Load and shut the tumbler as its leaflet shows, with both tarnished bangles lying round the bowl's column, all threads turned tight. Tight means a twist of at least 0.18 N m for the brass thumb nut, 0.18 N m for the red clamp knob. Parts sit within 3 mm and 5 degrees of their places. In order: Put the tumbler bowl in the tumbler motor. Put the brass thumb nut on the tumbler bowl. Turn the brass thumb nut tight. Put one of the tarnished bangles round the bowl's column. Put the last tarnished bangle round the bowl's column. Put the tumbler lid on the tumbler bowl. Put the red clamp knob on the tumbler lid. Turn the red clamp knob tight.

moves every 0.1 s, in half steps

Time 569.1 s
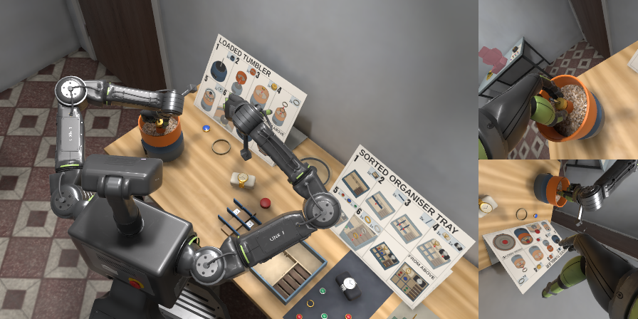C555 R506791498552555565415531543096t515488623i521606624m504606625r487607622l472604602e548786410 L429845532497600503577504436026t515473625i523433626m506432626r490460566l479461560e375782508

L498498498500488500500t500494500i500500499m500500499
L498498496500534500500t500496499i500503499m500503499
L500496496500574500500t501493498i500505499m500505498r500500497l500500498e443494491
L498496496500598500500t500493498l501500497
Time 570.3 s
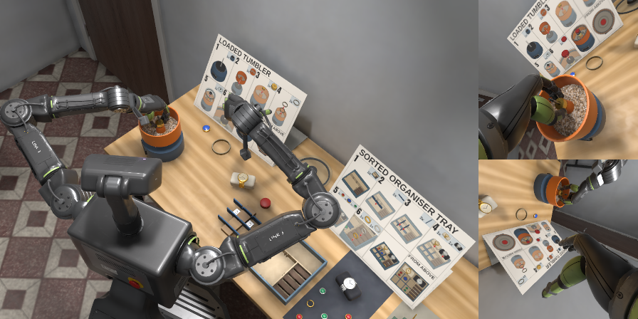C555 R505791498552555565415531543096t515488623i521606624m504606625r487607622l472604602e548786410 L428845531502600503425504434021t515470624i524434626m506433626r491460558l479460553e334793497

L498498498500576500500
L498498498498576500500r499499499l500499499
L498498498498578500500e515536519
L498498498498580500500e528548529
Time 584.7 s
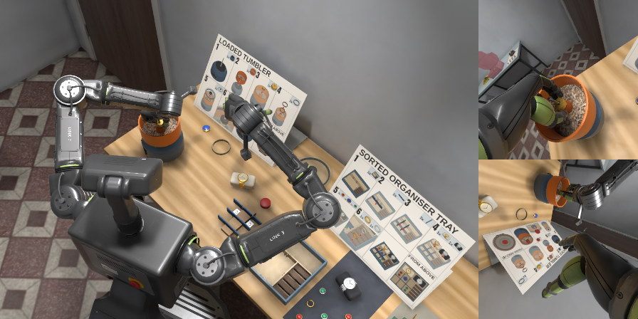C555 R506791498552555565415531543096t515488623i521606624m504606625r487607622l472604602e548786410 L429845532497600503574504433027t515474624i523432625m507432626r490460566l478461560e374780507

L500498496498468500500t500495500i500504500m499500500
L500496496500516500500t500496500i500499500m500499499e494486494
L498498496500560500500t500498500i500501500m500504499
L498498496500592500500t500495498i500503499m500506498r500500498l501500498
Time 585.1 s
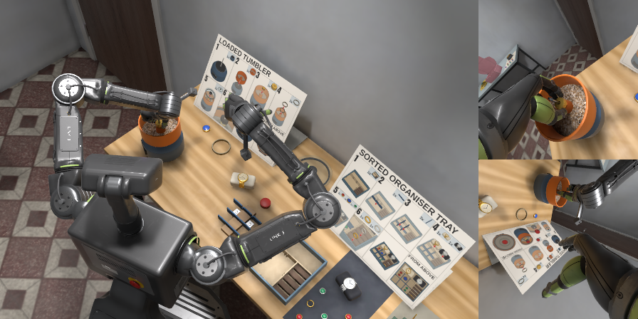C555 R506791498552555565415531543096t515488623i521606624m504606625r487607622l472604602e548786410 L429845532497600503559504419023t515470624i524432625m506432625r490460566l478461559e374776505

L498496496500606500500t500495498i500504499m500506499r500500497
L498496498502608498500t500494498r500500497l501500497
L500496498502608498500r500500497
L498496496502610500500t500495499m500504499r500500497l500500498e386544470
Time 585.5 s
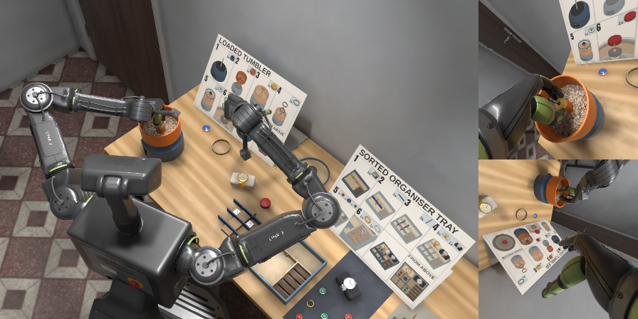C555 R505791498552555565415531542096t515488623i521606624m504606625r487607622l472604602e548786410 L429845532500600503493503400022t515470624i524434625m506433625r490460563l479461557e351782503

L498496496502602500500t501496499i499501500m500503499r500500497l500500498
L498496496502592500500l500500498
L500496496500584500500t500495499i499502500m500504499r500499498l500499498
L500496498500580500500t500497499i500502500
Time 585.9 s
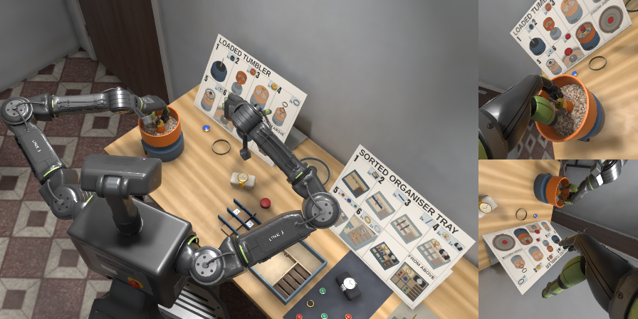C555 R505791498552555565415531542096t515488623i521606624m504606625r487607622l472604602e548786410 L428845531502600502425503434022t515470624i523433625m506433626r490459559l479460554e335791497

L500496498500576500500t500496499l500499499
L498496498502576500500r499499499
L498498498502578500500t500494498e507544516
L498498496500580500500i500502499m500504498r500499499l500499499e521556527
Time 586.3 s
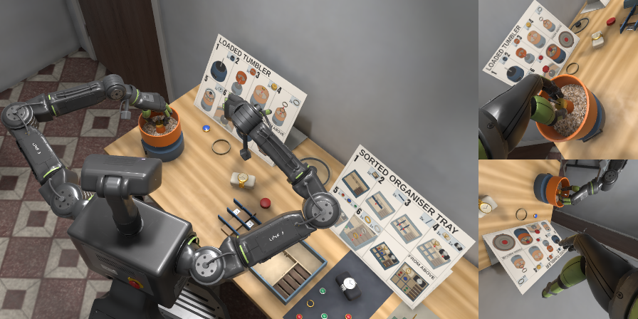C555 R505791498552555565415531543096t515488623i521606624m504606625r487607622l472604602e548786410 L428845532504600500401504485022t516470624i524434625m506433626r490458558l478459553e334798498

L498498496500578500500r500499499e532552530
L500498496500570500500t499497499i500501499m500503498
L500498496500542500500t500498500i500501500m500502499
L500496494500498500500t500499500i500500501m500500501
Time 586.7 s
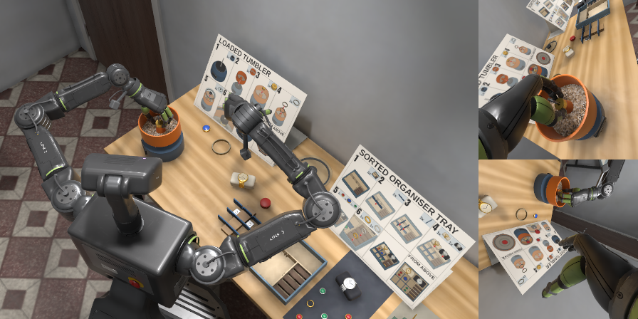C555 R506791498552555565415531542096t515488623i521606624m504606625r487607622l472604602e548786410 L428845532504600498403504523023t515471624i524434625m506433625r490458557l478458552e340805503

L500496494500456500500t500501500i500498501m500498501r500501500
L500498496500430500500t501503500i500496500m500496500
L502498498502418500500
L502496498502418500500
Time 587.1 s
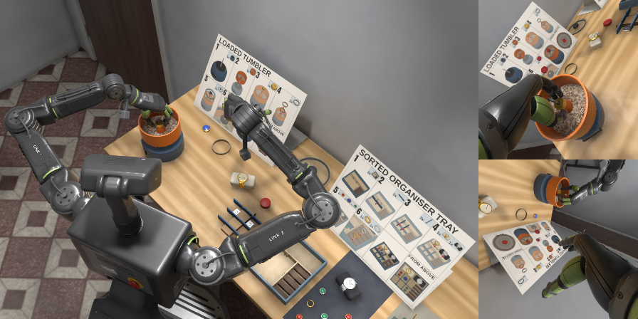C555 R505790498552555565415531543096t515488623i521606624m504606625r487607622l472604602e548786410 L428845531503600500402503480028t515473624i524430625m506429626r490459558l478458552e334804499

L504496498500418498500t500502500r500501504l500501501
L504496496500418498500t500502500m500501500l501503503
L504496496500414500500l500501503
L504496498500410500500r500500502l500501502
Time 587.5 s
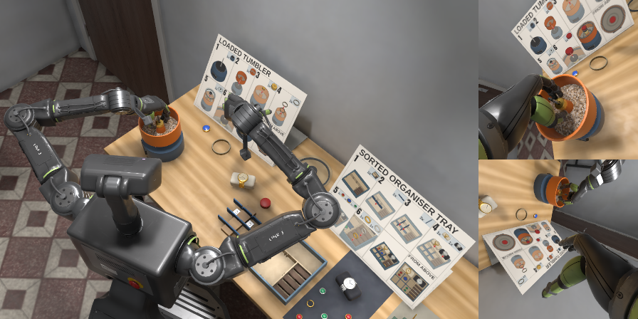C555 R505791498552555565415531543096t515488623i521606624m504606625r487607622l472604602e548786410 L428845531502600502438503422031t515475624i524430625m506430625r490460561l478460555e335801499

L506498498500404500500t500501501m501500500r500500502l500500502
L506498498500396500500r500500502e588468541
L504498498500390500500r500500502l501500502
L502498500498390502500r500500502e614468534
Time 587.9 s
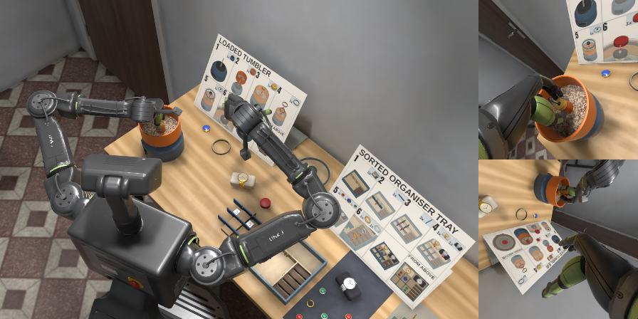C555 R506791498552555565415531543096t515488623i521606624m504606625r487607622l472604602e548786410 L429845532500600504510504401032t515476625i524430625m507430625r490460564l479461557e351796507

L504500498498390502500r500500502l500500502e615444518
L502500498498390502500l500500502e616424500
L500496498500404502500r500500501e598428489
L500496498500426502500e573450486
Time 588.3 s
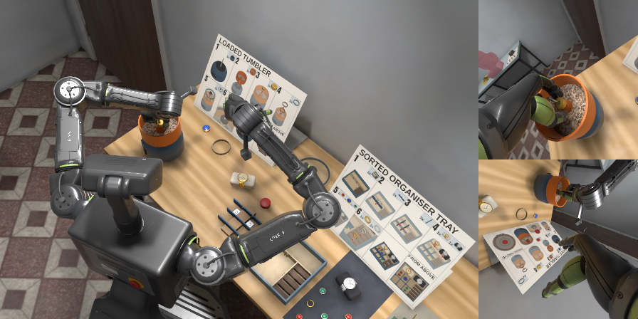C555 R506791498552555565415531543096t515488623i521606624m504606625r487607622l472604602e548786410 L429845532497600503574504433032t515476625i524430625m507429626r490460566l478461559e374783508

L498496498498454502500e545468488
L498498498498480500500
hold
L498498498500500500500
Lt500497500i500501500m500502500
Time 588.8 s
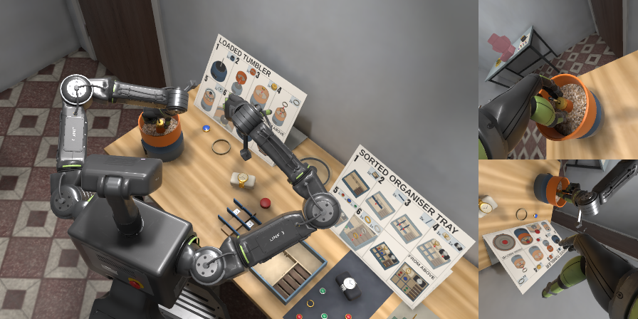C555 R506791498552555565415531543096t515488623i521606624m504606625r487607622l472604602e548786410 L429845532496600502583504444032t515476625i524430625m507429626r490460566l478461559e380779507

L498500500t500494500i500505500m500506500
Lt500494500
L498500500500514500500t500494500i500505500m500501500
L500498498502536500500t500498499i500501500m500502499
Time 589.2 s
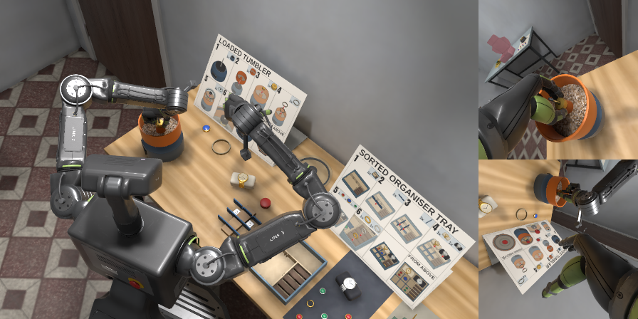C555 R506791498552555565415531543096t515488623i521606624m504606625r487607622l472604602e548786410 L429845532496600502582504444023t515471625i524433626m507433626r490460566l478461559e379779507

L500498496502564500500t500494498i499502499m499504498r500500498l501500499
L498498496500590500500t500492497i499503499m499506498r500500497l501500497e423496490
L498496498500604500500t500493498i499504499m500505498
L498494496502608500500t500493498i500505499m500505499r500500497l501500497
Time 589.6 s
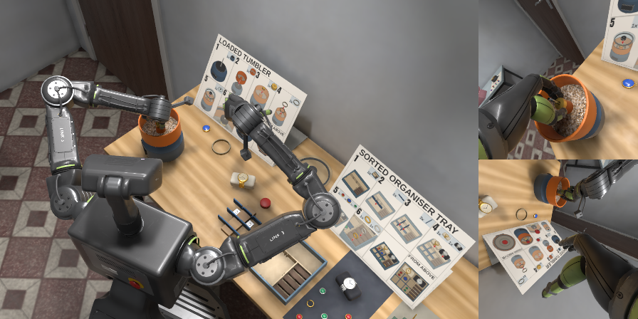C555 R506791498552555565415531542096t515488623i521606624m504606625r487607622l472604602e548786410 L429846532498600503533504406021t516470624i523434625m506433625r490460563l479461557e364779505

L498494496502610500500i500504499r500500497e385532476
L498496498500610500500l500500498
L498496498500602500500r500500497l500500498
L498494496502590500500e431540474
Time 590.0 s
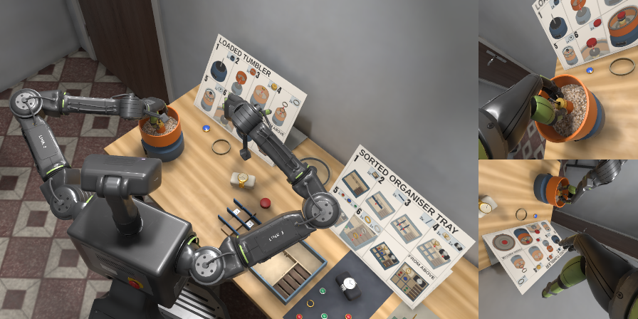C555 R505791498552555565415531542096t515488623i521606624m504606625r487607622l472604602e548786410 L428846532501600503456503410021t516470624i524434625m506434626r490460560l479460554e341787499

L498496496502584500500t499492498r500499497l500499498
L498496498500578500500
L498496498500576500500
L498496498500576500500r500499499l500499499e492534504
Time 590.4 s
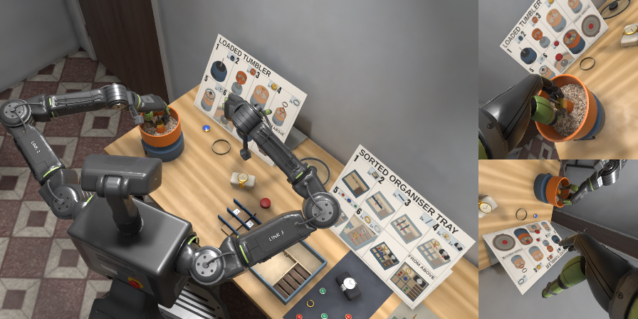C555 R505791498552555565415531542096t515488623i521606624m504606625r487607622l472604602e548786410 L428846531503600502413503451021t515470624i524434625m506434626r490459558l479460552e333794496

L498496498500578500500e505548516
L498498498500580500500e517552523
L498498498500578500500t499493498m501505498r499499499l500499499
L498498496500570500500
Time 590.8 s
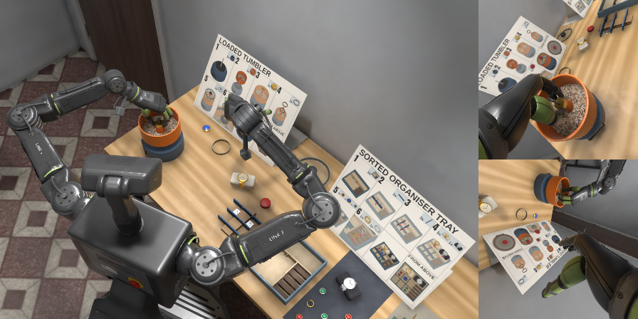C555 R506791498552555565415531543096t515488623i521606624m504606625r487607622l472604602e548786410 L428846532504600500400504499021t515469624i524434625m506433626r490458557l478459552e337803501

L498496496500544500500t500496499i499502500m500504499
L500496496500498500500t501499500i500501500m499501500r501500500l500501501
L500496496500456500500t501502500i500498500m499499500r501501501
L498496496502432500500t501503500i500496500m500496500
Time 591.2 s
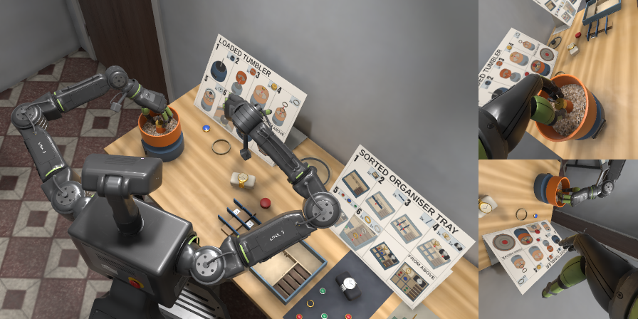C555 R505791498552555565415531542096t515488623i521606624m504606625r487607622l472604602e548786410 L428845532504600499401504509023t515471624i524434625m505432626r491458557l478459552e337803501

L500496496502422500500t501504500i500495500m500496500
L502498498500422498500e481482483
L504498498500422498500i500499500
L504498496500422500500t500502500i500501500m500501499r500501502l501501502
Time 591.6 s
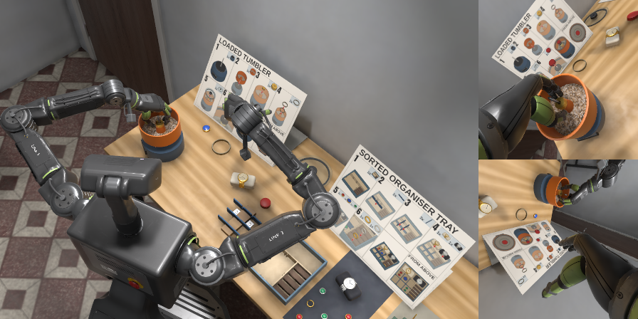C555 R505791498552555565415531543096t515488623i521606624m504606625r487607622l472604602e548786410 L428845531503600502411504454031t515475624i524429625m505428626r491459557l478459552e332800497

L504496496500418500500r500501506l501502503e523474511
L504496498500414498500m501501499l501502503
L506496498500410498500t500501500l500501505e557464527
L506498498498400500500r499500502
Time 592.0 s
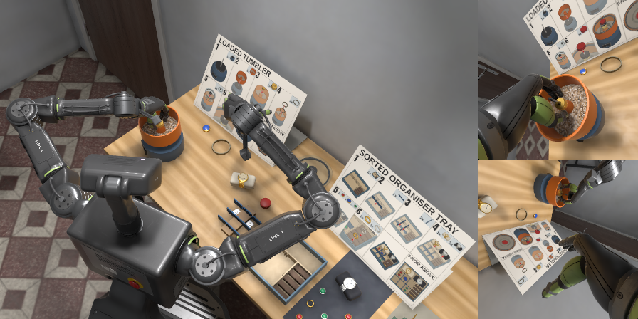C555 R505791498552555565415531543096t515488623i521606624m504606625r487607622l472604602e548786410 L428845531502600503456504410031t515476624i524430625m506430625r491460563l479461556e340794501

L504498500498392500500r499500502
L504498500500390500500r500500502l500500502e614464534
L502500498500390502500r500500502
L502500498498390502500e615458512
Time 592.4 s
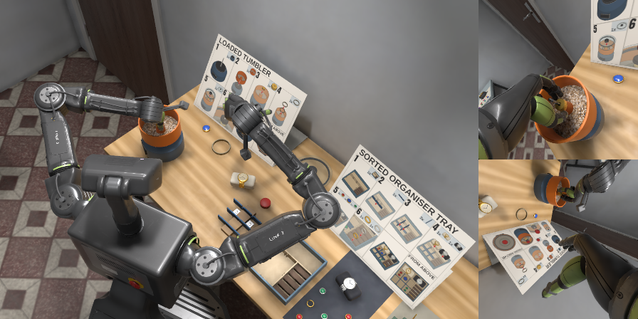C555 R506791498552555565415531543096t515488623i521606624m504606625r487607622l472604602e548786411 L429845532499600504534504406031t515476624i524430625m506430625r490460565l478461560e362787508

L500500498496400502500t500495500i500505500m500504500e606444494
L500496498498420502500e581450488
L500496498500454500500i500505500m500504500
L498498498500502500500t500496500i500501500m500499500
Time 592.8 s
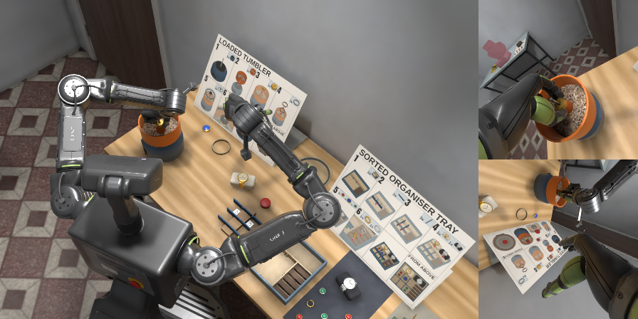C555 R506791498552555565415531543096t515488623i521606624m504606625r487607622l472604602e548786410 L429845532497600503580504440024t515472624i524434626m507432625r490460566l478461560e378778507

L498498496500548500500t500499500i499502500m500501500e468492494
L498498496500584500500t500497499i499503499m500503499r500500499l501500499
L498496496500602500500t500493498i499506498m500505498r500500497l501500497
L498496496502608500500
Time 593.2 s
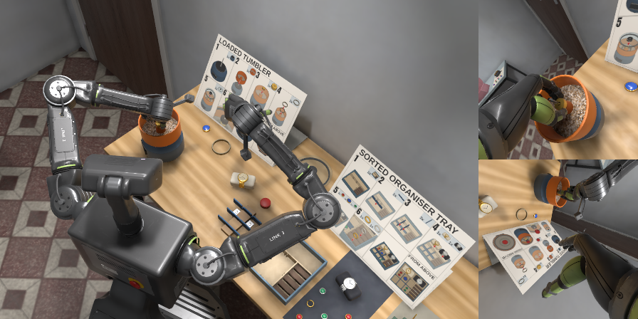C555 R506791498552555565415531543096t515488623i521606624m504606625r487607622l472604602e548786410 L429845532498600503539504408022t516471624i524434626m506433625r490460565l479461559e365778505

L496496496502610500500m500504499r500500497l501500497
L496496496502610500500r500500497l501499497
L496496496502606500500
L496496498502596500500t499493498r500500497l500500498e422540470
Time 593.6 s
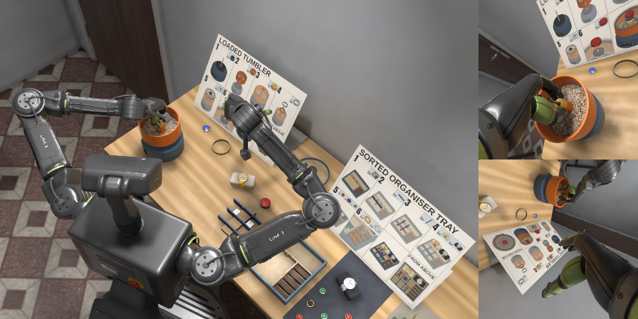C555 R506791498552555565415531542096t515488623i521606624m504606625r487607622l472604602e548786410 L429846532501600503470503405021t516470624i524435625m506433625r490460561l479461555e342788500

L496496498502586500500l500500498
L496496498500580500500t498494498r500499497l500500498
L496496500500576500500
L496496500500576498500l500499498
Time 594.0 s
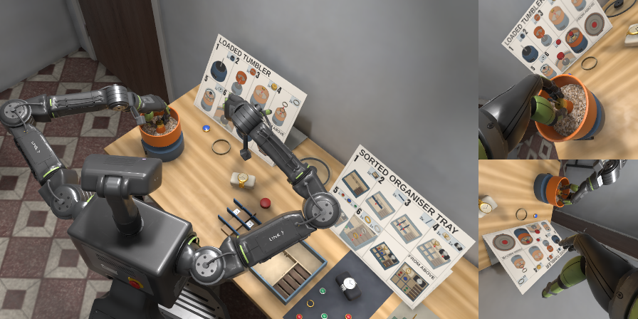C555 R506791498552555565415531543096t515488623i521606624m504606625r487607622l472604602e548786410 L428846531502600502415503447021t517470624i524435625m506433625r490459558l479460553e333794496

L496496500500578498500e501536510
L498498498500580500500t497495499i499507499r500499499l500499499e515546521
L498498496498580500500e532548530
L498498494498572500500
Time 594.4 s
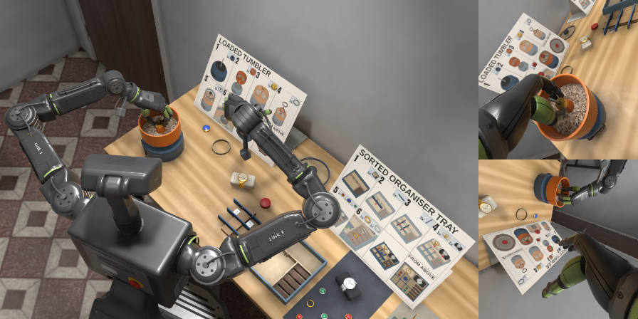C555 R506791498552555565415531543096t515488623i521606624m504606625r487607622l472604602e548786410 L428845532504600500400504502021t516470624i524434626m506433625r490459557l478459551e336802500

L498500496498556500500t498496499i500505499m500503499l500499500
L498500496498514500500t500499500i500501500m500501500
L498498496498472500500t501501500i500497500m500499500l500501500
L498498496500440500500t501503500i500495500m500497500l500501500
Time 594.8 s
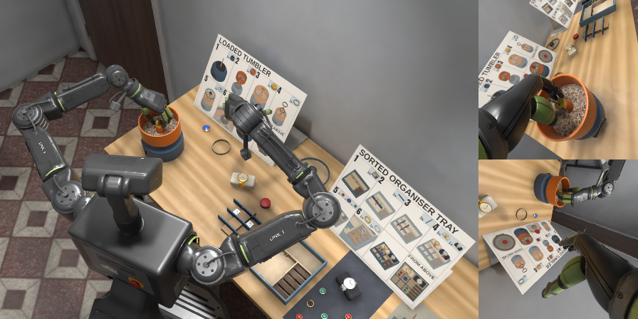C555 R506791498552555565415531542096t515488623i521606624m504606625r487607622l472604602e548786410 L428845532504600499401504515023t516470624i524434626m506432626r490458557l478459551e338804501

L500498496500422500500t501504500i500495500m500497500
L502498498500424498500t500503500
L502496498500440498500
L502496498500464498500i500499500r500500501
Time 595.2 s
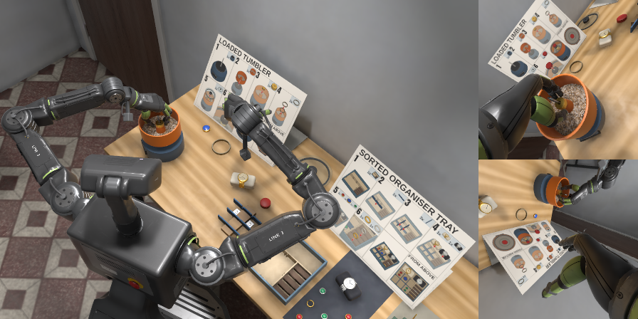C555 R505791498552555565415531543096t515488623i521606624m504606625r487607622l472604602e548786410 L428845531504600502407504464030t517474624i524429626m506429626r490458557l478460551e332802497

L502498498500484500500t499501500r500502503l500500502
Lt499502500i500501499r500501506l501501505
Lr500501504l501501504
Lm500501500r500500503
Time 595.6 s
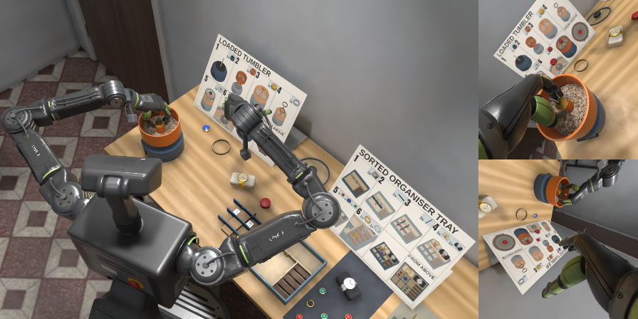C555 R505791498552555565415531543096t515488623i521606624m504606625r487607622l472604602e548786410 L428845532504600502410504458031t516475624i524429625m506429626r490460562l479461555e332802497

L502496496t499501500r500500502l500500502
L502498496
L502498496r500500502l500500502
Lt500499500i500501500m500503499r500500503l500500503
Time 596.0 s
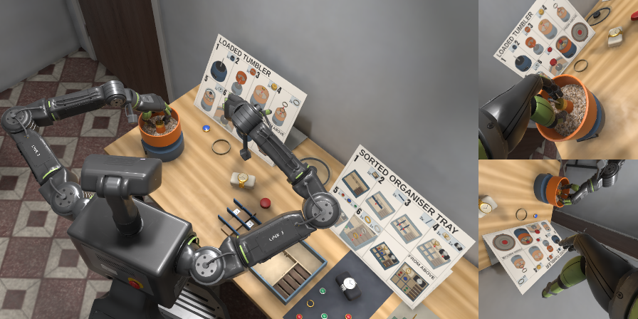C555 R505791498552555565415531542096t515488623i521606624m504606625r487607622l472604602e548786410 L428845531504600502409504458031t515476624i524430625m506430626r491460564l478461557e332802497

Lt500490500i500511500m500506499
L502498498500502500500m500505500
L500498498500518500500t500501500i499498500m500501500e504496502
L498498498500542500500t501496498i499498499m500503498r500500498l501500499
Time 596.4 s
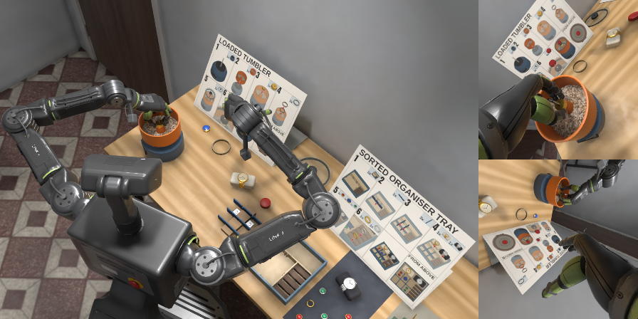C555 R506791498552555565415531543096t515488623i521606624m504606625r487607622l472604602e548786410 L428845531504600502407504463022t515472625i524435626m506433626r491460566l478461560e333802498

L498500498500560500500t501487496i498503498m500507497r500500497l501500497
L498500498500572500500t501487496
L498498496500572500500t500490497r500500497l501500497
L500500496502566500500t498490496i500506498m500507497r500500497
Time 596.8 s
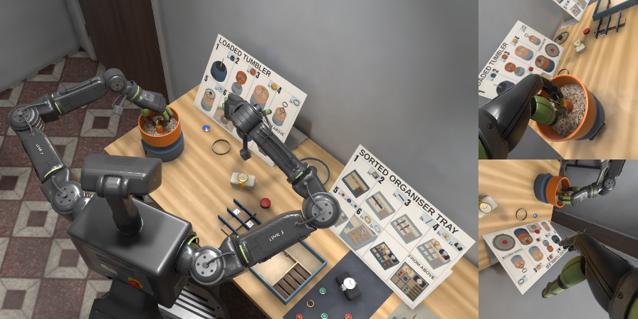C555 R505791498552555565415531543096t515488623i521606624m504606625r487607622l472604602e548786410 L428845531504600499401504510020t519468623i523434625m506433625r491460563l479461557e337804501

L500498496502544500500t497489496i500506498m500509497l500500498
L500498496t495486495i500506498m500509496r499500497l500500498
L500498496500504500500t495484494i499507498m501510496l500500498
Lt494483494r500499497l500499498
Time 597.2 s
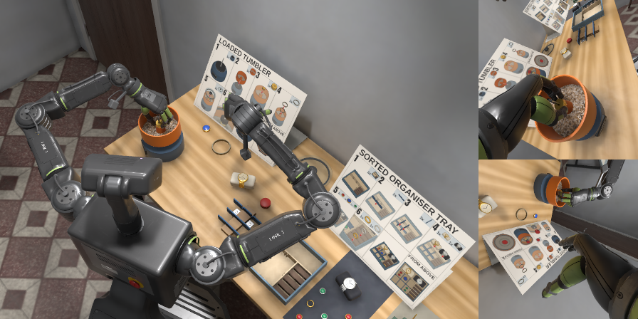C555 R505791498552555565415531542096t515488623i521606624m504606625r487607622l472604602e548786410 L428845531505600499404505529018t520468623i523436624m505434624r490460560l479460554e340805503

Lt495485495i499506498m501509496r500500498l500500498
L500498496500486502500t497493498i500503499m500504498r500500499l501500500e492492494
L500498496500466502500t500501500i500499500m499500500r500500502l500500501
L500496496500444500500t500502500i500497500m500498500r500500502
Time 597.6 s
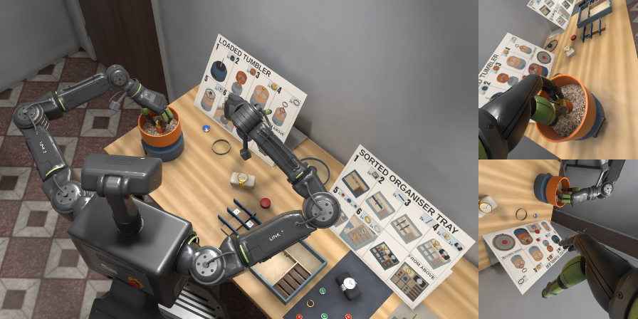C555 R505791498552555565415531543096t515488623i521606624m504606625r487607622l472604602e548785410 L428845531504600499402504518020t519469623i524435624m505433624r490460558l479460553e338804502

L500496496500426498500i500498500m500499500l500500501
L502496498500424498500
L502496498500436498500e487480487
L502496500500456498500t495500502i500507502m501499501r500500506l500501506
